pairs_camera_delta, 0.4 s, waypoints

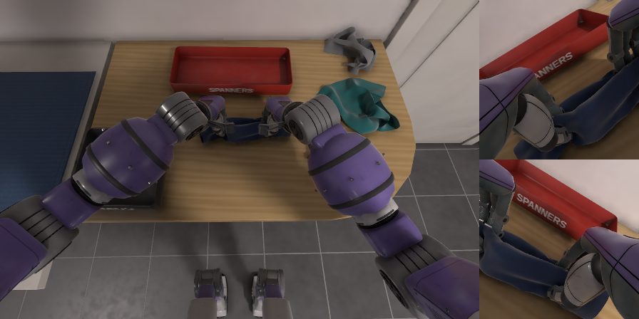R 74 -83 625, -16 42 90, -9 -91 41, 6, tips 16 34 124, 21 57 126, 4 52 124, -13 52 122. L -47 -87 631, 15 42 90, -11 91 -41, 4, tips 16 -31 124, 20 -52 126, 3 -48 124, -12 -47 122. Base. Head 0 66. Camera 558, 0 -41 -91

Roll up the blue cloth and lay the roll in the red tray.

R: position x=-2 y=-19 z=-31 rotation rx=+0.2 ry=+0.0 rz=+0.0 grip=-6 thumb thumb_x=+1 thumb_y=+20 thumb_z=-7 index index_x=-1 index_y=-14 index_z=-5 middle middle_x=+0 middle_y=-3 middle_z=-1 ring ring_x=+1 ring_y=-5 ring_z=-3 | L: position x=-1 y=-20 z=-31 rotation rx=-0.1 ry=+0.1 rz=+0.0 grip=-4 thumb thumb_x=+1 thumb_y=-22 thumb_z=-7 index index_x=-1 index_y=+17 index_z=-7 middle middle_x=+1 middle_y=+6 middle_z=-2 ring ring_x=+0 ring_y=+0 ring_z=+0 | base forward=+0 left=+0 turn_left=+0.0 | head pan=+0.0 tilt=-0.1
